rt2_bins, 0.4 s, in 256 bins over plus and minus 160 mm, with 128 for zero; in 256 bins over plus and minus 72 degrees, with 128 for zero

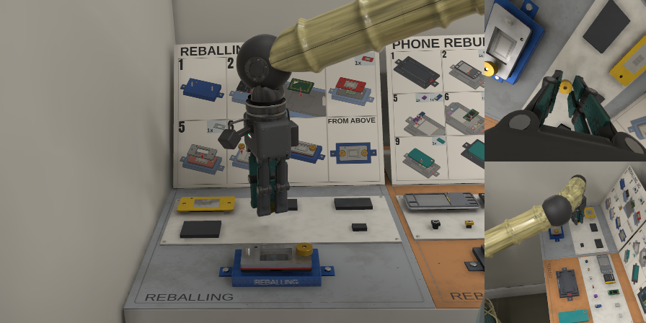R 800 81 59, 0 0 -100, 99 11 0, 22. Camera -69 269 487, 91 -15 -37, -18 -98 -4

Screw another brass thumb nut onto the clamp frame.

0 75 156 135 127 128 120 219
